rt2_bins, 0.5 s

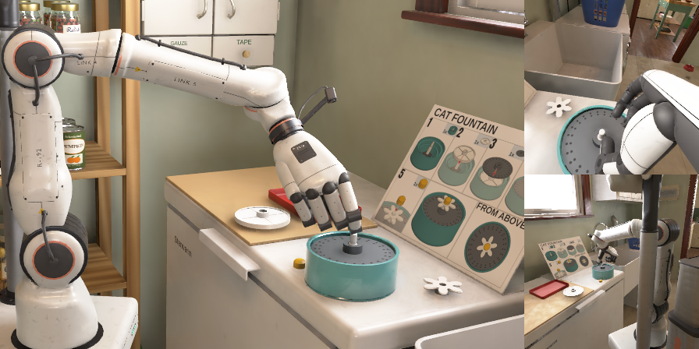R 596 -6 110, 42 11 -90, 27 -96 1, 24, tips 24 35 155, 24 97 157, 9 62 105, -14 57 94, -31 56 84. Base. Camera 441 -1340 596, 0 96 -28, 100 2 4

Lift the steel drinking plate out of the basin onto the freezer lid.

0 126 129 124 129 127 128 212 128 128 128 128 128 128 128 128 128 128 128 128 128 128 128 128 128 128
